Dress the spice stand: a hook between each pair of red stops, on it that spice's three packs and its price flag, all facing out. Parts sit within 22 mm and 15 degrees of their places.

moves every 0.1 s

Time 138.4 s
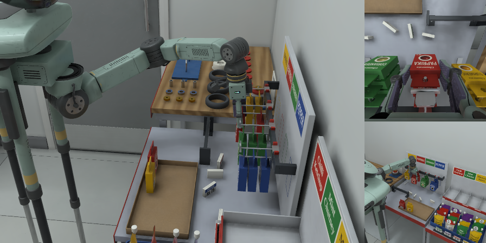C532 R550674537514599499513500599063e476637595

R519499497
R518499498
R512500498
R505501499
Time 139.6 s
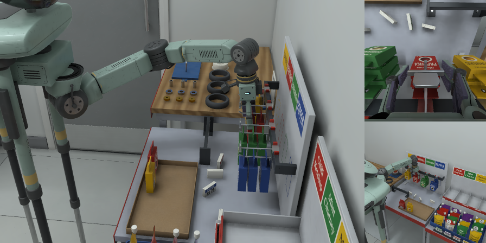C532 R557674536514599499513499599074e479637590

hold
hold
hold
R489500501
R477500503
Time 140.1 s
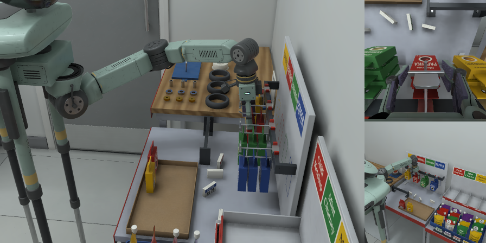C532 R556675536514599499513499599074e478637591

R465499505
R457500505
R452502504500500502500
R450504502500500504500
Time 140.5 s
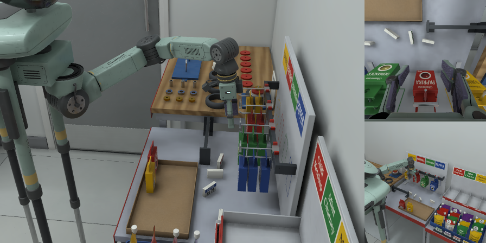C532 R540675539515599499513499599074e471637603

R448507499500500506500
R446509496501500508500e485497516
R445510495501500509500e484490513
R446510495501500509500e485490511
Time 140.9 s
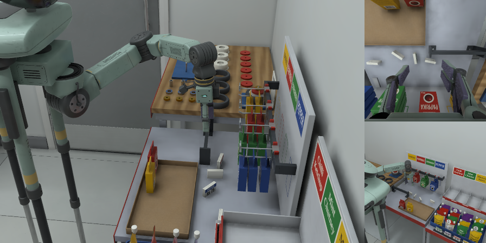C532 R518678538506600500513499599074e464636610

R446511496501500509500e487497511
R447510495500500509500e489501510
R446510495500500509500
R447510495501500509500
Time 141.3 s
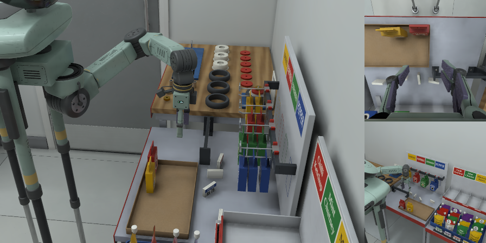C532 R496682536495600501513500599074e458635615

R448510495501500509500
R451511495501500509500
R463515497500500507500
R477519498
